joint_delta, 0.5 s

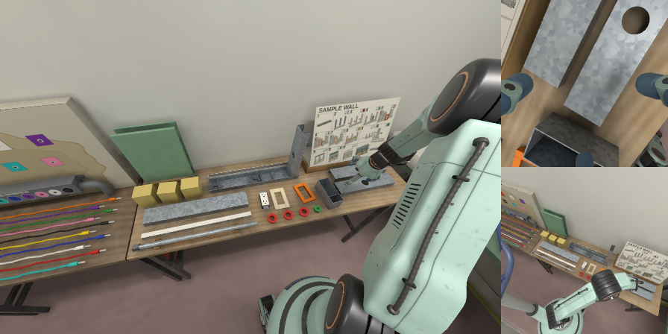R joints 44 34 108 34 19 109, 416 -366 128, 31 -12 -95, -95 4 -31, 96, tips 0 -56 147, 48 28 146, -48 28 147. Torso joints 311. Base. Head -12 50. Camera 45 194 759, 63 -13 -77, -21 -98 0

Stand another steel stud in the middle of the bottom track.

R579691193360752550501t500500500i500501500m500500500 B500500500
